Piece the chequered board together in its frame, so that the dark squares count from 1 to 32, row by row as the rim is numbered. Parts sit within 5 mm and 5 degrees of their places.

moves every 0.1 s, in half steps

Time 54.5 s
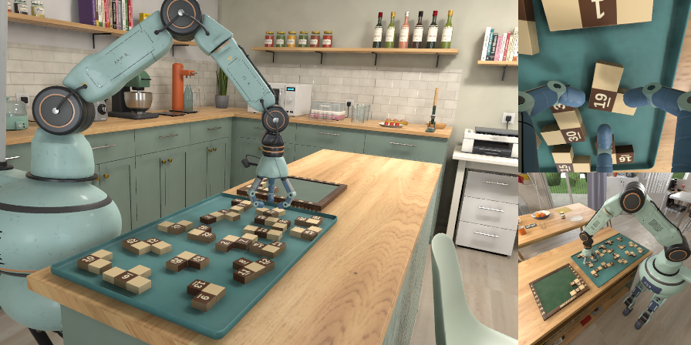C514 R511595517500600500588500547046t500469633i527515632m473515633e449469514

R502526500
R502520500
R500512500
R498506500
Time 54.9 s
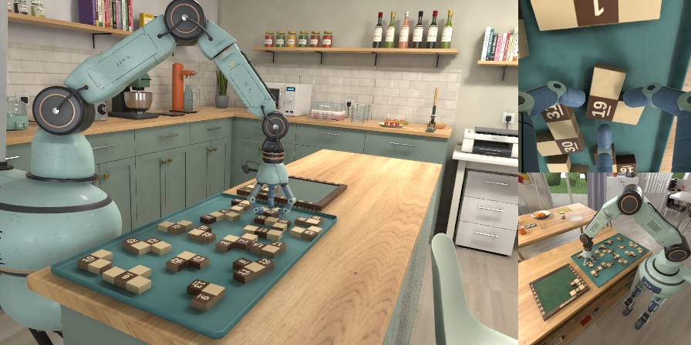C514 R512598517500600500588500547046t500469633i527515632m473515633e452472514

hold
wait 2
Rt500504500i496498500m504498500
hold
Ri496498500m504498500
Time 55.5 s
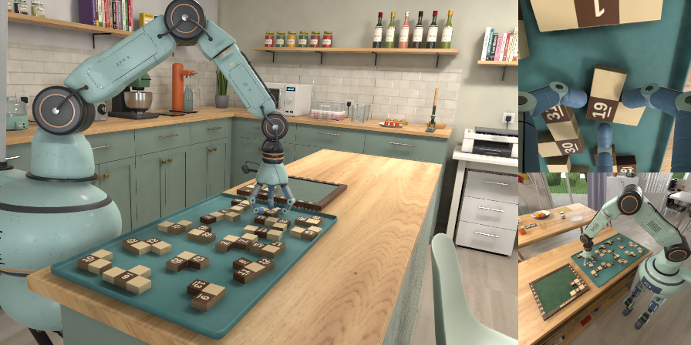C514 R512598517500600500588500547041t500471633i524514632m475514633e452472514

Rt500505500i496498500m504497500
Rt500505500i496498500m504497500
Ri500500501m501500500
Rt500501499i498499499m503499498
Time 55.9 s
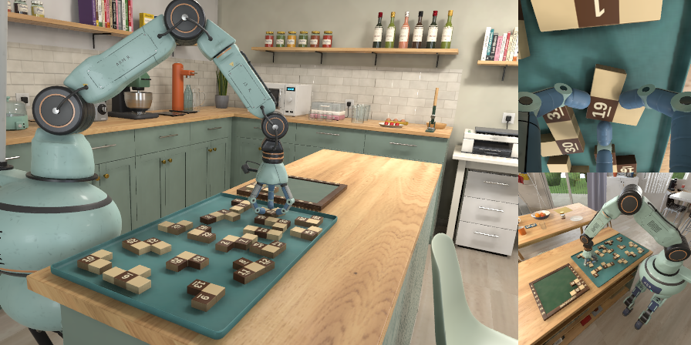C514 R511598517500600500588500547036t500474633i522513633m477513634e451472514

Rt500502497i495497496m506497496
Rt500502498
Ri495497497
hold
hold
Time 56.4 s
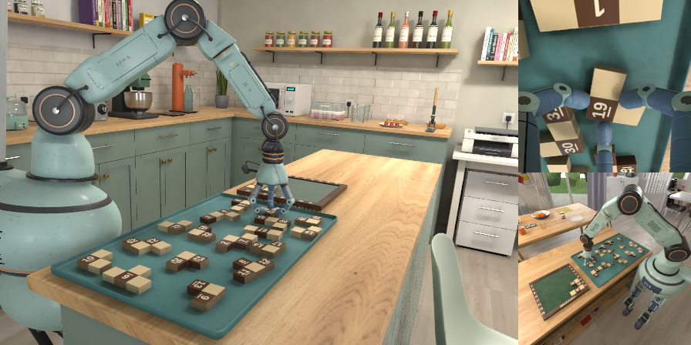C514 R512598517500600500588500547036t500474632i523513632m478513633e452472514

R500482500
R502464504500496500500
R505460520500482500500
R510466541498464500500
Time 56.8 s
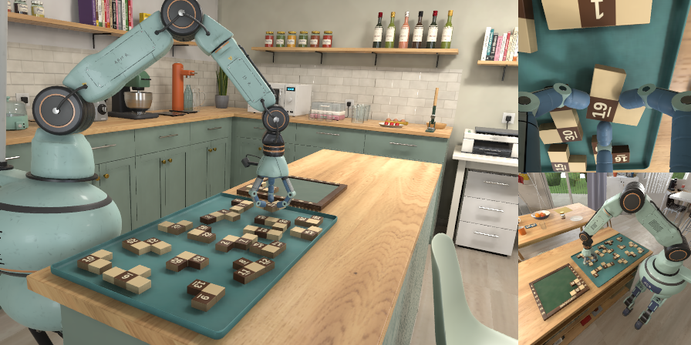C514 R512593519500600500585500552036t500474632i523513632m478513633e449469515

R515474563498444500500
R518480579500428500500
R522484589500418500500
R522488591500418500500
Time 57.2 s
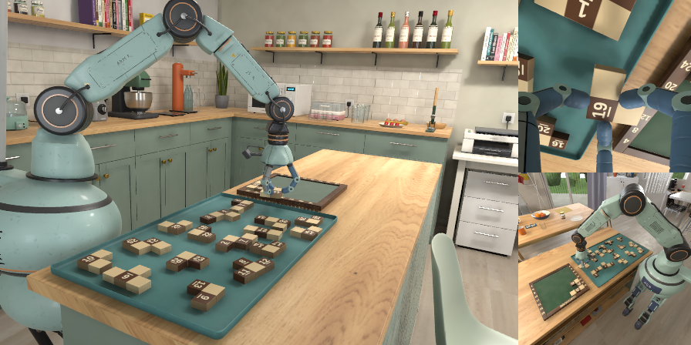C514 R516588535500600500549500587036t500474632i523513632m478513633e448471522

R522492591500418500500
R522496591500416500500
R522500591500416500500
R522502591502418500500
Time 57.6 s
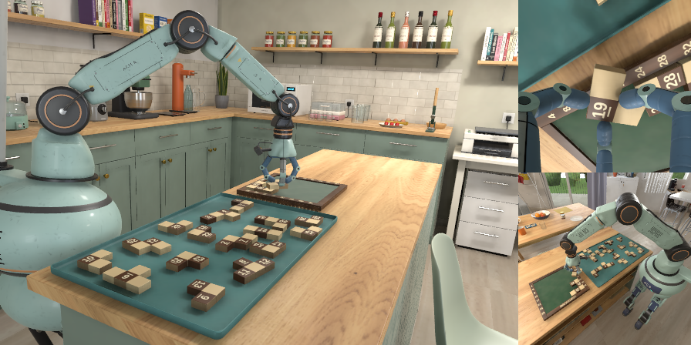C514 R520587552500600500496500600036t500474632i523513632m478513633e450478531

R520504583502424500500
R519508571500434500500
R515510559500446498500
R510512547502458498500
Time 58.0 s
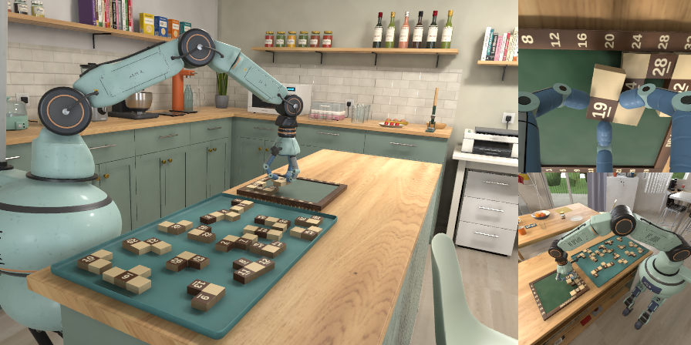C514 R524588571500600500441500581036t500474632i523513632m478513633e453487538

R507514530502472500500
R503514516500484500500
R502508506
hold
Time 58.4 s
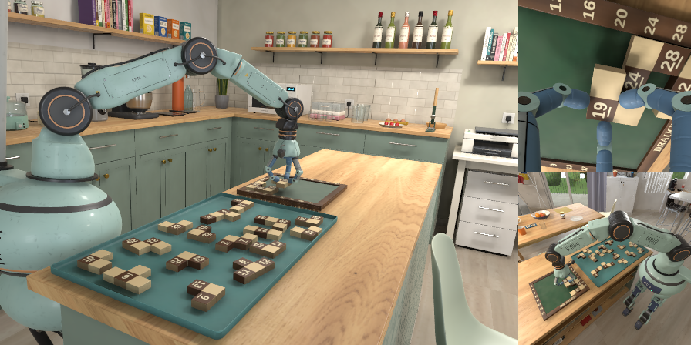C514 R525591575500600500430500571036t500474632i523513632m478513633e454492540

hold
hold
hold
R500502500
R502506500500502502500
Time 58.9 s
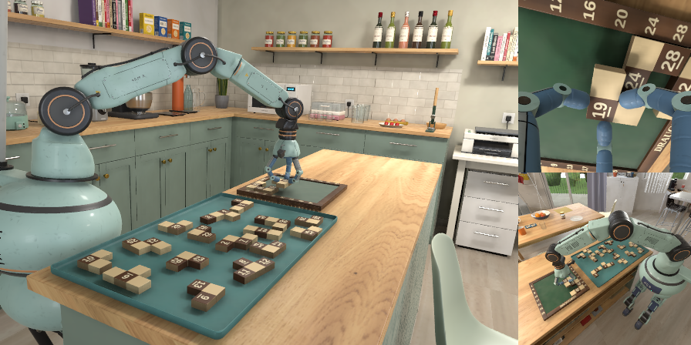C514 R525591575500600500430500572036t500474632i523513632m478513633e454492540

R502508500
R500508500i494498498m505498498
R500504502
R500504502
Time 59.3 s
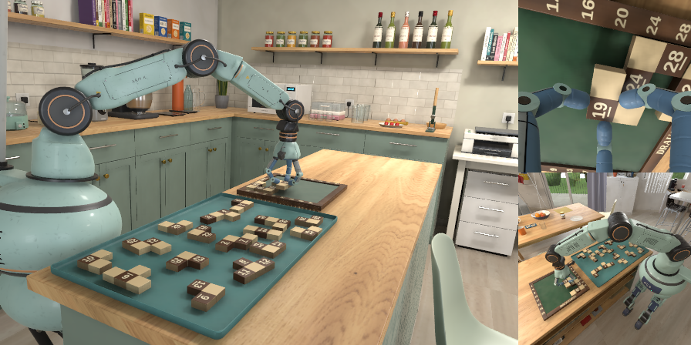C514 R525592575499600500431499572036t500474632i523513633m477513633e455493540

R500506500
R500510500
R500510500
R500508500
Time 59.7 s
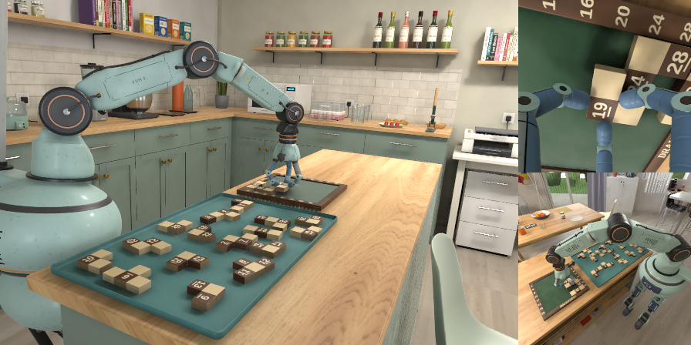C514 R525594575499600500431499572036t500474632i523513633m477513633e455494541

R498506500
R498506498
R498504498
R498502500
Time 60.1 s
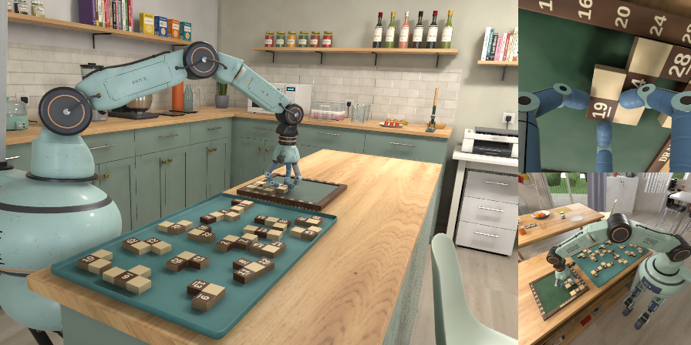C514 R525595575499600500431499572036t500474632i523513633m477513633e455494541

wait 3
Rt500501500i497499499m503499499
Rt500501500i499500500m501500500
Rt500498500i502501500m498501500
Rt500495500i504502500m496502500
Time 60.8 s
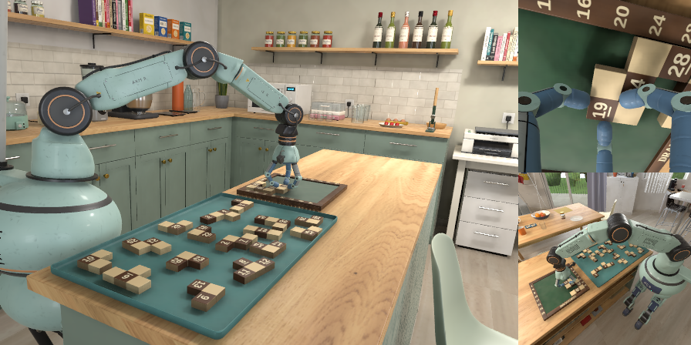C514 R525595575499600500431499572036t500474633i523513633m477513633e455494541

Ri504502500
Rm497502500
hold
hold
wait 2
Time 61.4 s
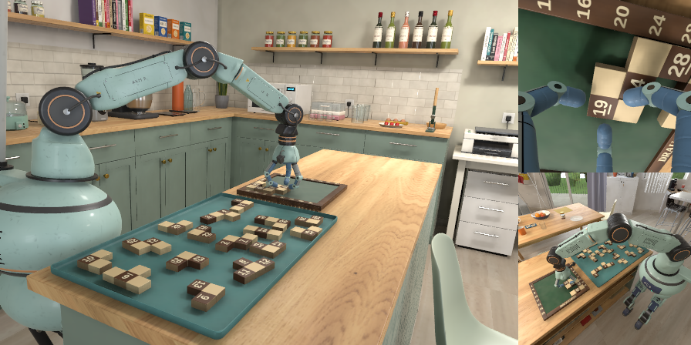C514 R525595575499600500431499572046t500469633i527515633m473515633e455494541

R500492500
R500478500
R503470486500508500500
R506470464500520500500
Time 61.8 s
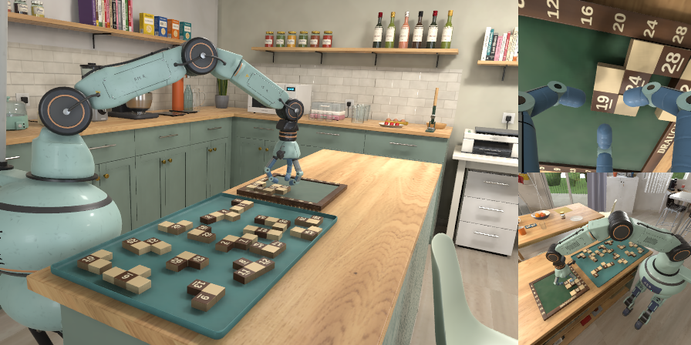C514 R525591573499600500434499575046t500469633i527515633m473516633e454492540

R511476436500536500500
R518482409500552500500
R521486391500562500500
R522490383500566500500
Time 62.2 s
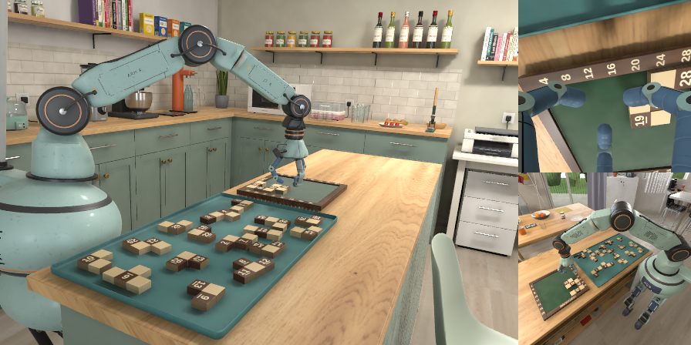C514 R529587556499600501463499593046t500469633i527515633m473516633e455485531

R522496383500566500500
R524500383498568500500
R522504383498568500500
R522506385500566500500
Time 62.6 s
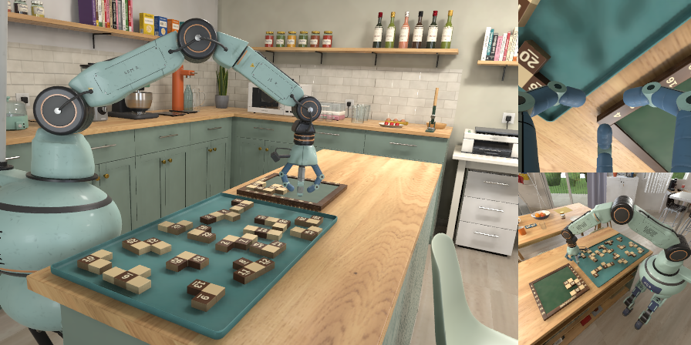C514 R534587527500600501520499598046t500469633i527515633m473516633e458483518

R521508387500564500500
R519512399498558500500
R516514419498546500500
R513516437500538500500
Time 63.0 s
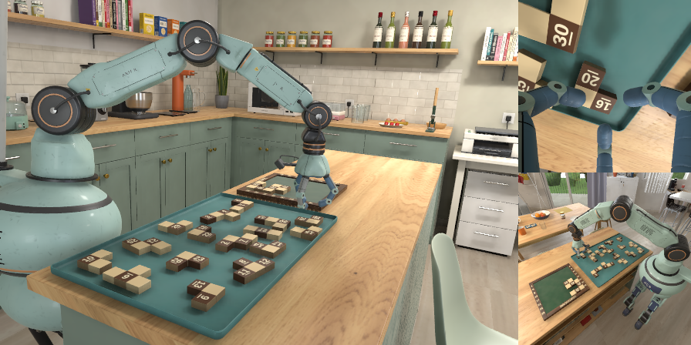C514 R538589509500600500554500584046t500469633i527515633m473516633e461485508

R508516454500526500500
R505516472498516500500
R503510488
R500504496500502498500
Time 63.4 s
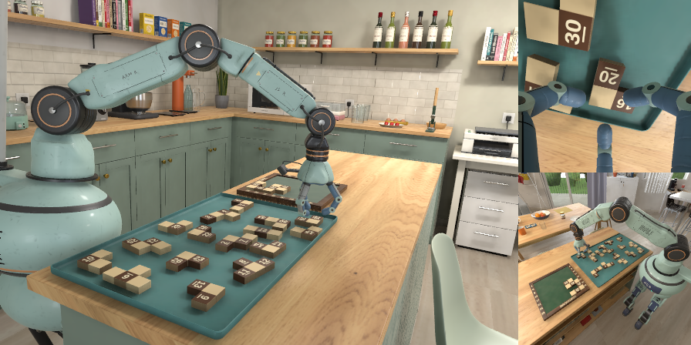C514 R540593502500600500565500576046t500469633i527515633m473516633e463488504

hold
R500500500500500500500
hold
hold
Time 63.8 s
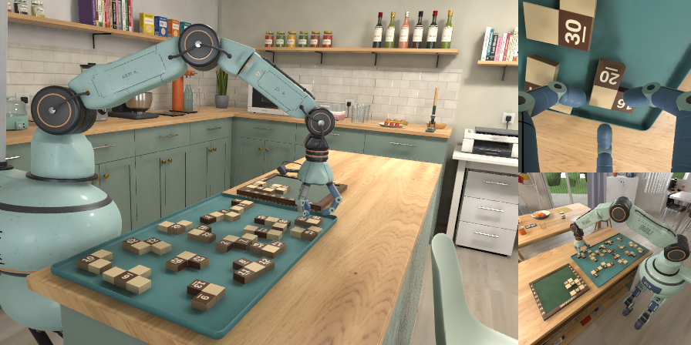C514 R540593502500600500565500576046t500469633i527515633m473516633e463488504

R502514502
R502528502
R502528500
R502520500
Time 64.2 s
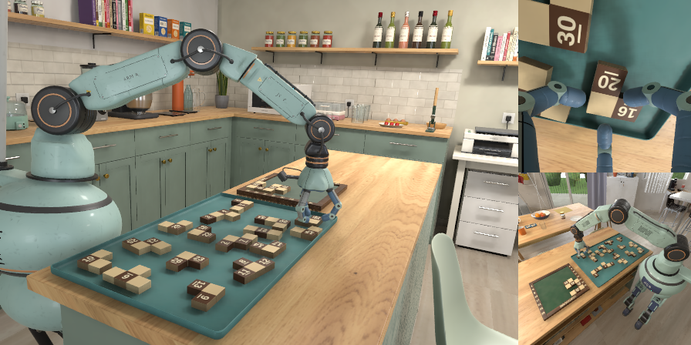C514 R540597502500600500565500576046t500469633i527515633m473516633e464490504

R500512500
R500506500
R500502500
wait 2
Rt500503500i495497500m505497500
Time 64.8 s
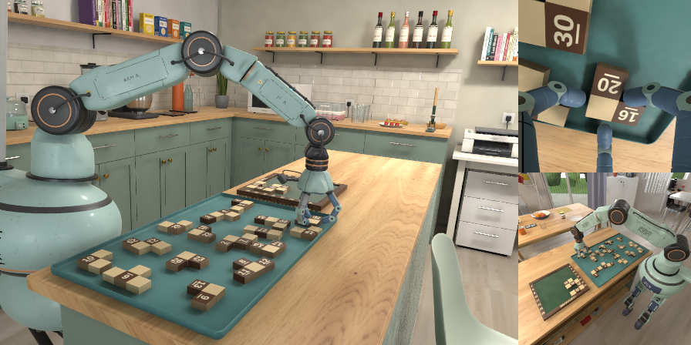C514 R540599502500600500565500576046t500469633i527515633m473516633e465492504

hold
Rt500503500i495497499
Rt500506500i495497499m505497499
Ri495497500m505497500
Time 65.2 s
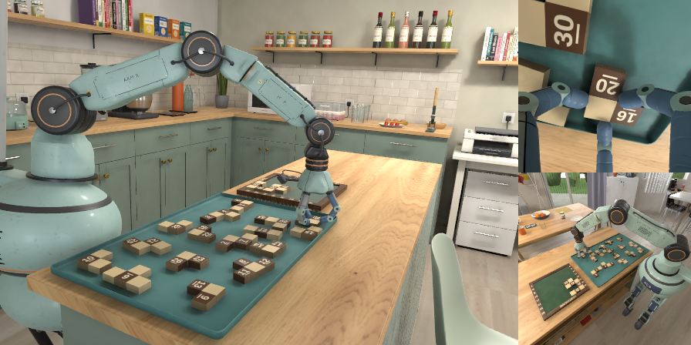C514 R540599502500600500565500576037t500473633i522512633m478513633e465491504

Rt500501499i498499499m502499499
R500502500t500502498i495497497m505497497
Rt500503497i494497496m506497496
hold
hold
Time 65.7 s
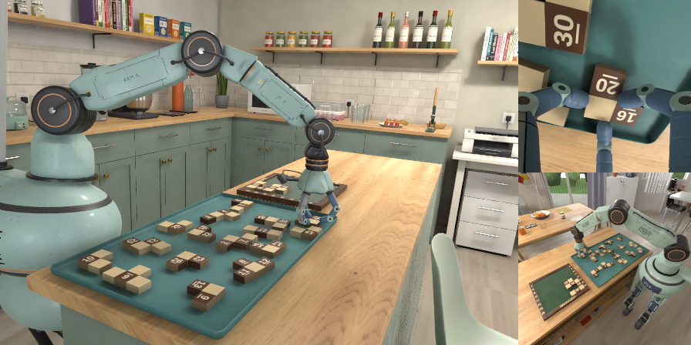C514 R540599502500600500565500576036t500473633i522512633m478513633e465491504

R500482500
R498464504
R495460522
R490466544
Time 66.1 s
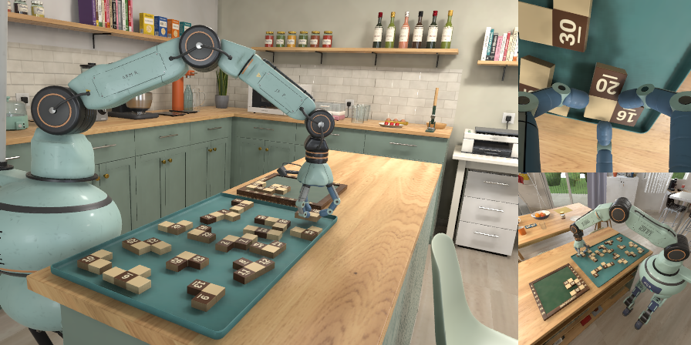C514 R539593503500600500565500576036t500473633i522512633m478513633e463488505

R482472573
R477476595500502500500
R475482609
R475488611
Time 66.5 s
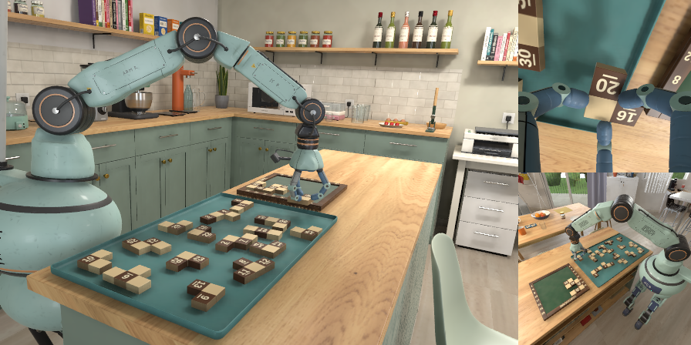C514 R535588522500600500566500575036t500473633i522512633m478513633e459483515

R475492613500502500500
R473498609
R475502601
R480506589502502500500
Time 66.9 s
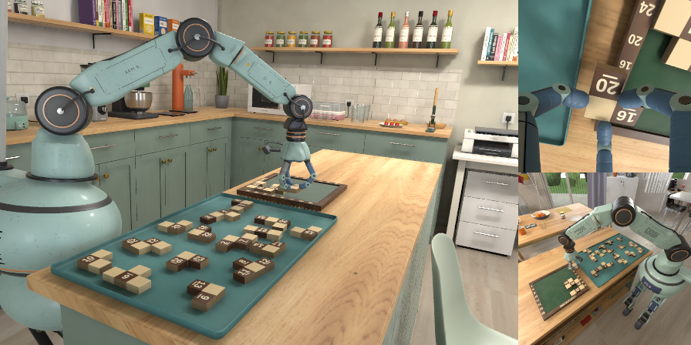C514 R529587546501600499567500575036t500473633i522512633m478513633e455482526

R485510571
R487514555
R490516534
R495514518
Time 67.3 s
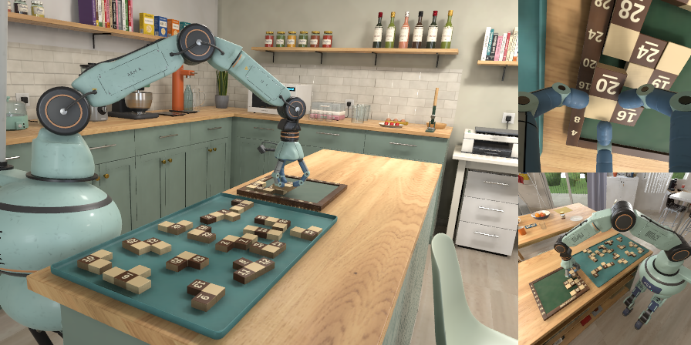C514 R526590558501600500567500574036t500473633i522512633m478513633e454484532

hold
hold
hold
R500500500
hold
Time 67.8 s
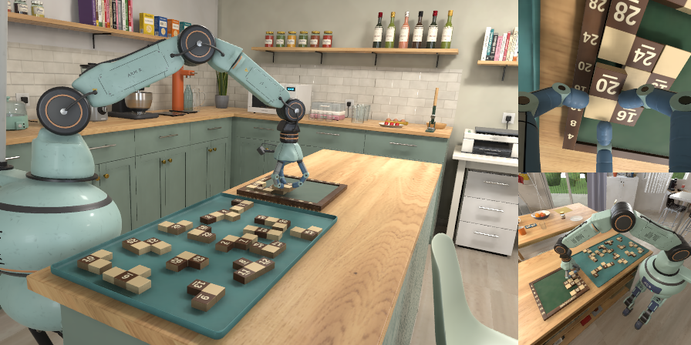C514 R526591559501600500567500574036t500473633i522512633m478513633e454485533

R500504500502500500500
R500508500
R500508498
R500506500
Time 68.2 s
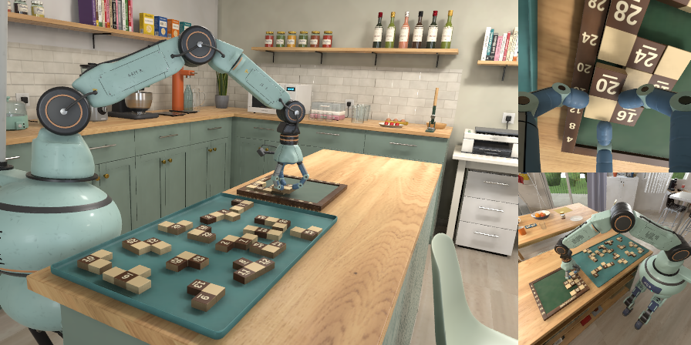C514 R526592559501600501567499574036t500473633i522512633m478513633e454485533

R500504500
R500506500
R500508500
R500510500
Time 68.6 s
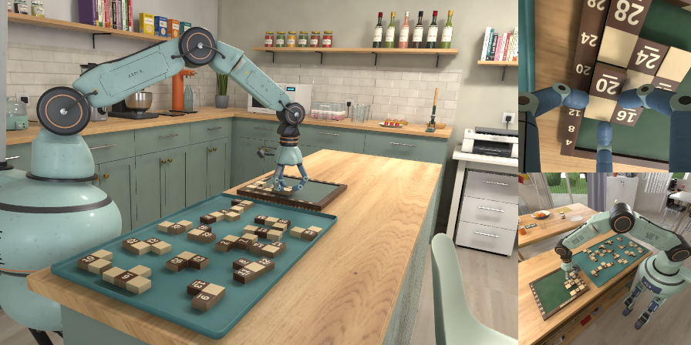C514 R526594559500600501567499574036t500473633i522512633m478513633e455486533

R500510500
R500508500
R498506500
R496504502
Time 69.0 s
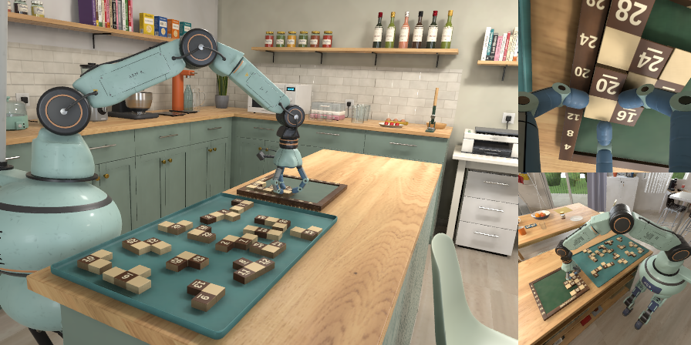C514 R525595559501600501567499574036t500473633i522512633m478513633e455487533

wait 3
Rt500502499i497499498m503499498
Rt500501500i499500500m501500500
Rt500498500i502501500m498501500
Rt500495500i504502500m496502500
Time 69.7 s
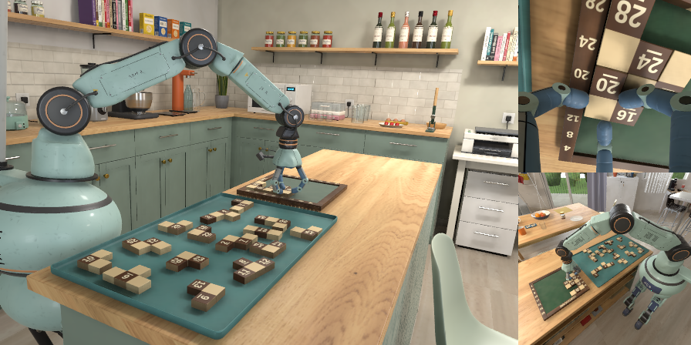C514 R525595559501600501567499574038t500472633i523513633m477513633e455487533

Ri505503500m495503500
Rt500498500
hold
Ri500501499m500500499
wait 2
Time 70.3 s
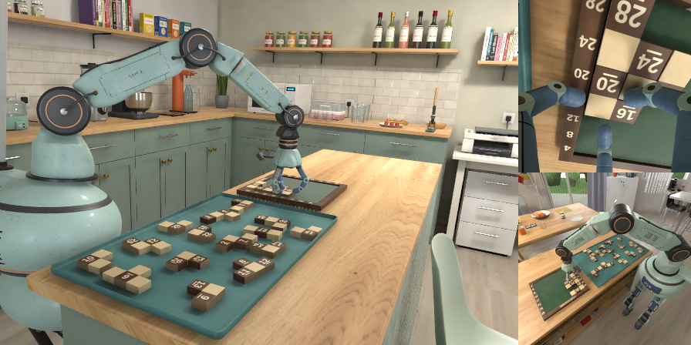C514 R525595559501600501567499574046t500469633i527515633m473515633e455487533

R500492500
R500480500
R499470486500502502500
R496470464500508502500
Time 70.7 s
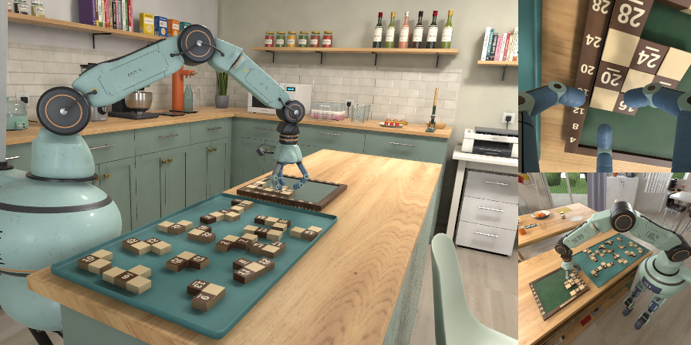C514 R525591557500600501568500573046t500469633i527516632m473515633e454485532

R493474436500514500500
R488480407500518500500
R487488389500522500500
R488494379500524500500
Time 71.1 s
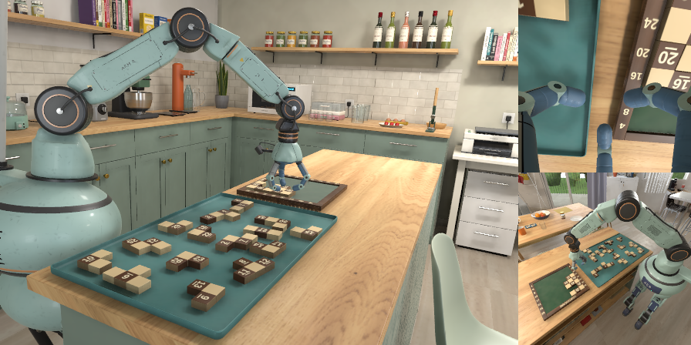C514 R523587540500600501577499564046t500469633i527516632m473515633e452476523

R486498381500524502500
R486504381498526502500
R487508387498524500500
R489512397498520500500
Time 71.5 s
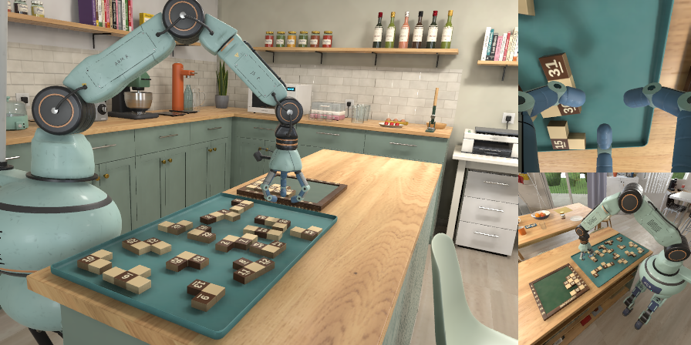C514 R520588511500600501588499547046t500469633i527516632m473515633e451471511

R490514415498518500500
R491518434500514502500
R494518454500510502500
R497516474498506500500
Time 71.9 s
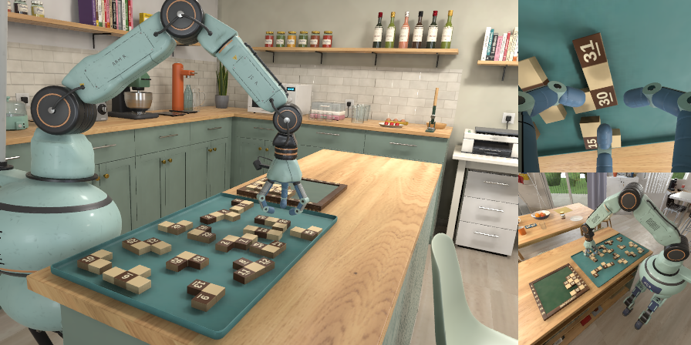C514 R519591499499600501592500539046t500469633i527516632m473515633e453472504

R499512488
hold
hold
hold
R502512502
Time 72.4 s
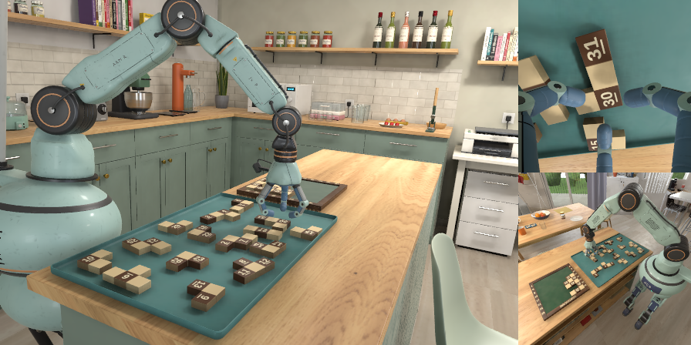C514 R518593497500600500593500538046t500469633i527516632m473515633e453472503

R502524502
R502526500
R500520500
R500512500
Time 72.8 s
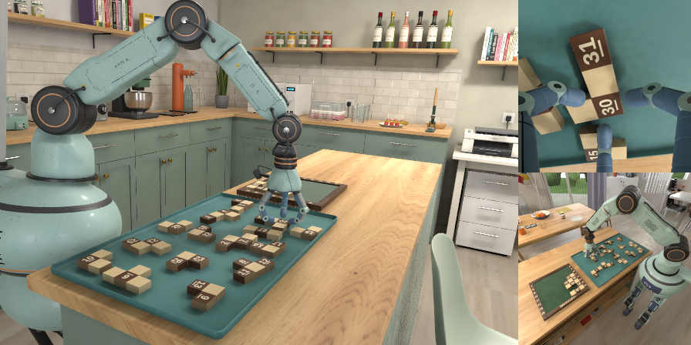C514 R519598497500600500593500538046t500469633i527516632m473515633e455475503

R500506500
hold
hold
hold
Rt500504500i496497500m504498500
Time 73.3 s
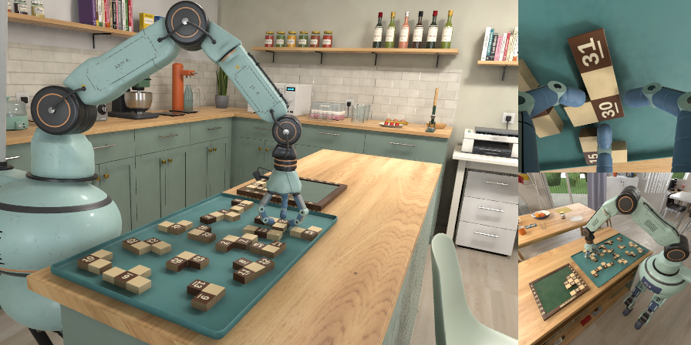C514 R519599497500600500593500538046t500469633i527516632m473515633e456476503

hold
Rt500503500m504498500
Rt500505500i496498500m504498500
Rt500505500i496498500m504498500
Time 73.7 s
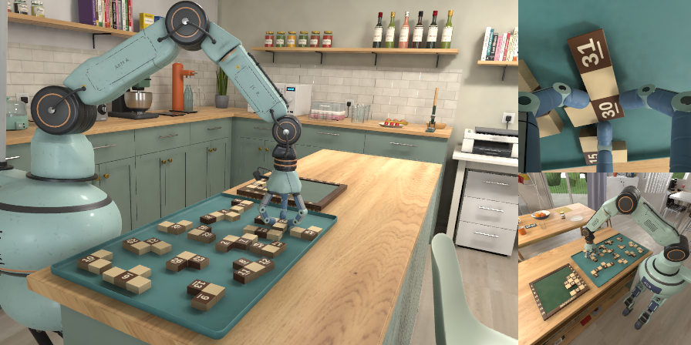C514 R519598497500600500593500538036t500474633i522513633m478513633e456476503

Rt500499500i499500500m501500500
Rt500501498i497498498m503498498
R500502500t500503497i495496496m505496496
Ri496497497
Ri495497497m505497497
Ri495497498
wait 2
